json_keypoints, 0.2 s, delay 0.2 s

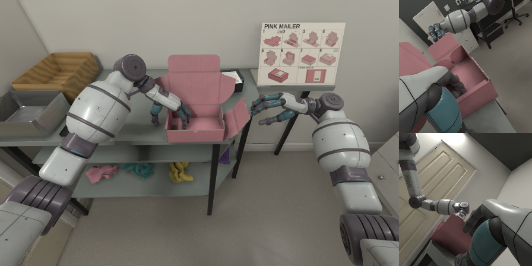R 765 -234 70, 5 82 -58, -3 58 82, 52, tips 22 21 154, 29 94 155, 6 94 154. L 772 119 25, 3 4 -100, -1 100 4, 90, tips 21 -3 153, 30 -114 155, 6 -113 155. Base. Head 0 46. Camera 227 1 527, 70 0 -71, 0 -100 0
{"right": {"points": [759.0, -331.6, 139.2, 766.2, -254.4, 40.7, 763.8, -212.8, 99.6], "thumb": [21.6, 21.5, 153.5], "index": [29.4, 93.8, 154.8], "middle": [5.6, 94.2, 154.4]}, "left": {"points": [768.0, 113.8, 145.0, 771.6, 173.6, 27.5, 772.4, 63.9, 22.9], "thumb": [20.9, -2.9, 153.0], "index": [29.6, -113.5, 155.0], "middle": [5.7, -112.6, 154.7]}, "base": [0.0, 0.0, 0.000], "head": [-0.001, 0.799]}

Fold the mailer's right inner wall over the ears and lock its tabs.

{"right": {"points": [762.2, -313.5, 139.2, 769.1, -236.3, 40.7, 766.9, -194.6, 99.7], "thumb": [21.7, 21.7, 153.5], "index": [29.9, 94.3, 154.8], "middle": [5.6, 93.9, 154.4]}, "left": {"points": [769.3, 107.4, 130.6, 772.3, 174.7, 16.0, 773.6, 61.1, 6.1], "thumb": [21.1, -2.2, 152.9], "index": [29.6, -118.6, 154.1], "middle": [5.7, -116.7, 154.7]}, "base": [-0.1, -0.1, 0.000], "head": [0.001, 0.797]}
